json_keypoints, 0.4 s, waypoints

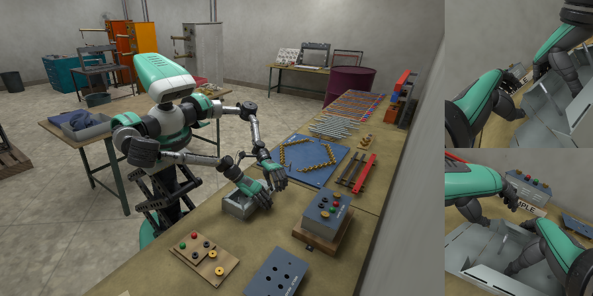R 587 60 21, 12 30 -95, 99 6 14, 96, tips 14 -14 122, 21 106 124, 4 106 125, -13 107 122, -28 103 103. L 620 128 54, 49 -33 -80, -73 34 -59, 50, tips 7 -14 124, 21 -79 126, 4 -80 126, -12 -79 122, -28 -82 109. Base. Camera 1019 -652 721, -59 65 -48, 75 66 -1
{"right": {"points": [572.7, 24.1, 135.0, 529.9, 56.4, 12.9, 644.5, 62.8, 29.6], "thumb": [14.0, -13.7, 122.4], "index": [21.2, 106.1, 124.1], "middle": [3.8, 106.1, 125.3], "ring": [-12.6, 107.2, 122.0], "little": [-28.0, 103.2, 102.9]}, "left": {"points": [560.9, 167.1, 150.8, 594.5, 139.5, 33.6, 645.7, 115.5, 74.7], "thumb": [7.3, -14.5, 123.5], "index": [20.8, -79.2, 125.5], "middle": [4.3, -79.6, 125.8], "ring": [-12.3, -79.5, 121.8], "little": [-27.8, -81.6, 109.3]}, "base": [0.0, 0.0, 0.000]}

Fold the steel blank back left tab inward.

{"right": {"points": [571.8, 21.4, 119.7, 537.7, 53.3, -3.7, 645.0, 59.2, 16.7], "thumb": [8.0, 9.3, 126.4], "index": [21.2, 106.3, 124.2], "middle": [3.8, 106.3, 125.3], "little": [-28.3, 104.6, 102.5]}, "left": {"points": [551.8, 148.3, 148.7, 590.9, 128.5, 31.7, 646.3, 118.3, 72.6], "thumb": [26.8, -15.1, 124.7], "index": [20.8, -78.6, 125.5], "middle": [4.3, -78.9, 125.8], "ring": [-12.3, -79.0, 121.8], "little": [-27.8, -81.1, 109.3]}, "base": [-0.1, -0.1, 0.000]}
